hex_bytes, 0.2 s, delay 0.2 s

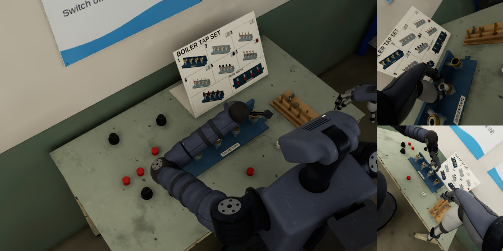R 553 1041 798, 0 100 0, -87 0 49, 96, tips 15 -12 123, 21 106 124, 4 106 125, -13 107 122, -28 104 102. L 187 1220 894, 0 100 0, -6 0 -100, 16, tips 15 -31 124, 23 -63 125, 6 -61 126, -10 -43 56, -22 -42 51. Base. Camera 2139, 0 81 58, 100 0 0

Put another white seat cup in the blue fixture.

8008008008008008000008008008008008008008008008008008008008008008008017F780B81A7FD801FCE800800800800800800800800800800800800800800800800800800
